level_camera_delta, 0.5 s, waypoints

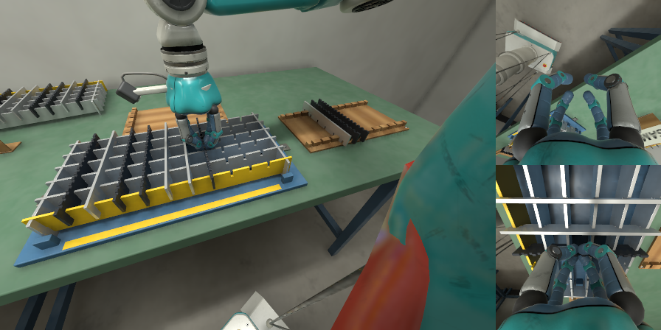R -86 206 275, 0 100 -2, 44 2 90, 3, tips 0 -8 123, 8 0 122, 0 9 123, -9 0 123. L -478 103 -121, 0 100 0, -89 0 -45, 27, tips 0 21 123, 20 0 123, 0 -20 123, -20 0 123. Base. Head -44 44. Camera 268, 0 69 72, 100 0 0

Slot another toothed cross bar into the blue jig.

R500500501500500500509t500495500i504500500m500504500r495500500 L500500500500500500501t500500500i500500500m500500500r500500500 B500500500
